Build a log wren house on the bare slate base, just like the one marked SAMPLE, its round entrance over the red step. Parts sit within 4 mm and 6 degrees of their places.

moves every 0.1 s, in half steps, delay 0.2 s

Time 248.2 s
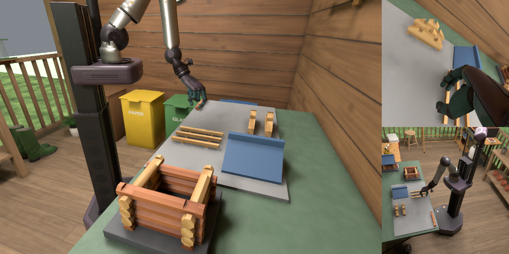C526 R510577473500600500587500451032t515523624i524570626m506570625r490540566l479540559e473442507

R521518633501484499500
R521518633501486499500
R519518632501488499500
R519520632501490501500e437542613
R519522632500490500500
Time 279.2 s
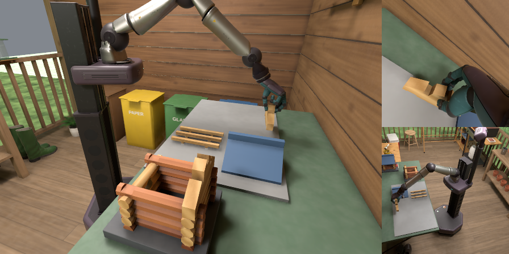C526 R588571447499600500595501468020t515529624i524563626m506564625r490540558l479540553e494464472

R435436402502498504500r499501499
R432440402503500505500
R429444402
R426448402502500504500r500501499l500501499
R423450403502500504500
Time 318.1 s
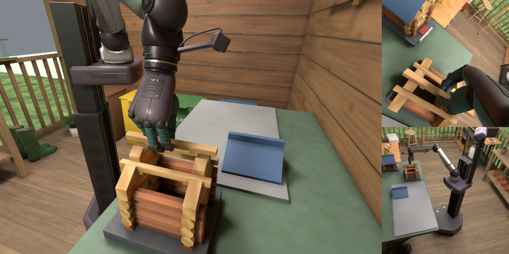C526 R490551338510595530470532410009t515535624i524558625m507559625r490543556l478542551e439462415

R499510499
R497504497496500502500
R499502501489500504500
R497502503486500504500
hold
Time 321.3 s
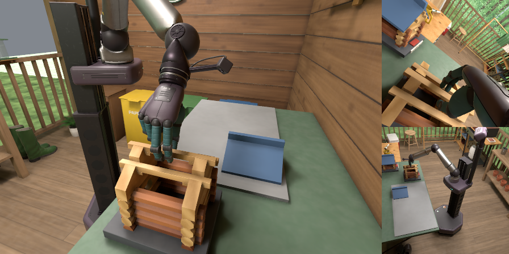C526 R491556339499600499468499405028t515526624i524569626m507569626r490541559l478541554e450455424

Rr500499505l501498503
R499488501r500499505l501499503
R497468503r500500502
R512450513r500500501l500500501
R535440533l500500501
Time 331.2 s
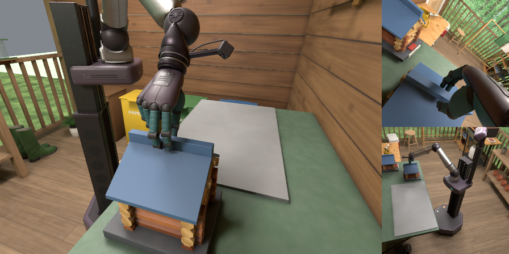C526 R491549339500600497467497406038t515521624i524574625m506573625r490541558l478540553e449452426

Ri500499500l500500502
R497490503
R499476507r500500502
R505456518l500500502
R514440536r500499501
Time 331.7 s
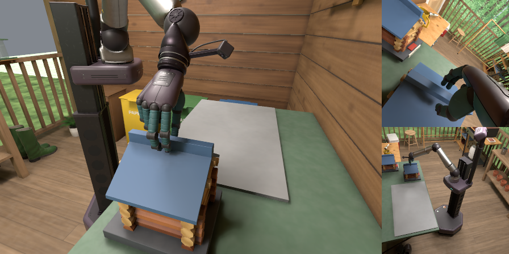C526 R491548339500600497467497406041t515519624i524574625m506574625r490541564l478539558e448451427

R525430557r500499501
R534432576l501500501
R539438588
R541448595
R541458598
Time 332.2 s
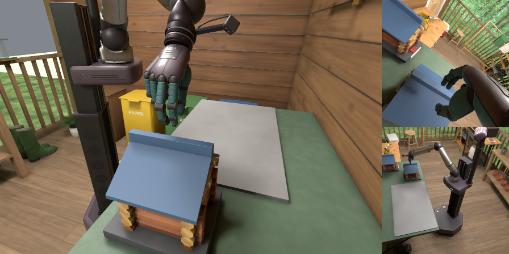C526 R497534351500600497467497406041t515519624i524574625m506574625r490540566l479539560e447442436

R543470597
R536482583
R527496564
R515504540
R508506521
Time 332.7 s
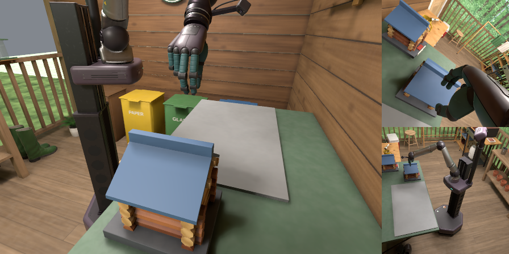C526 R505528370500600497467497406041t515519624i524574625m506574625r490540566l479539560e448436446

R501502508
hold
hold
hold
hold
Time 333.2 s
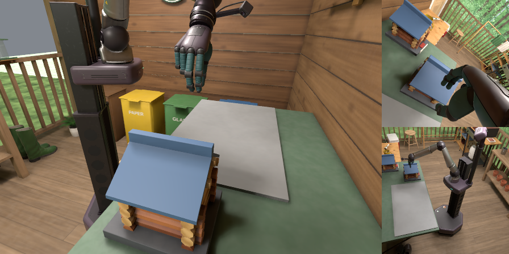C526 R506529373500600497467497406041t515519624i524574625m506574625r490540566l479539560e449436446

hold
hold
hold
hold
hold
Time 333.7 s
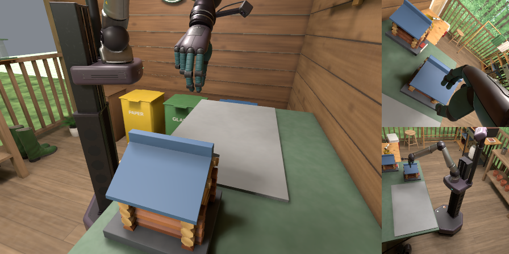C526 R506529373500600497467497406041t515519624i524574625m506574625r490540566l479539560e449436446

done
